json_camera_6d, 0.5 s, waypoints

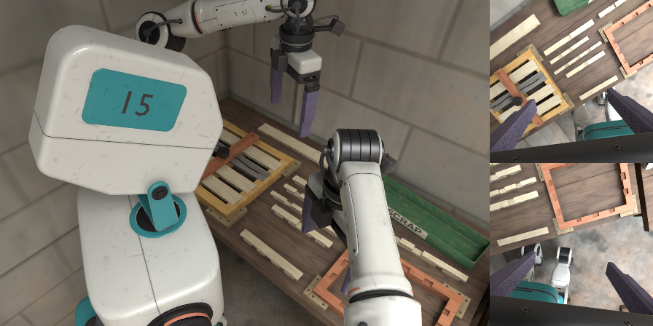R 153 171 675, 1 72 69, 39 63 -67, 128. L 103 -113 833, 1 73 69, 39 63 -67, 128. Base. Camera 858, -1 -73 -69
{"right": {"position": [0.153, 0.171, 0.675], "rotation": [0.920, -0.276, 0.279, 0.392, 0.631, -0.669], "gripper": 0.128}, "left": {"position": [0.103, -0.113, 0.833], "rotation": [0.920, -0.276, 0.278, 0.392, 0.631, -0.670], "gripper": 0.128}, "base": [0.000, 0.000, 0.000]}

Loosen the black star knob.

{"right": {"position": [0.153, 0.171, 0.676], "rotation": [0.920, -0.276, 0.279, 0.392, 0.631, -0.669], "gripper": 0.128}, "left": {"position": [0.102, -0.113, 0.834], "rotation": [0.920, -0.276, 0.279, 0.392, 0.631, -0.670], "gripper": 0.128}, "base": [0.000, 0.000, 0.230]}
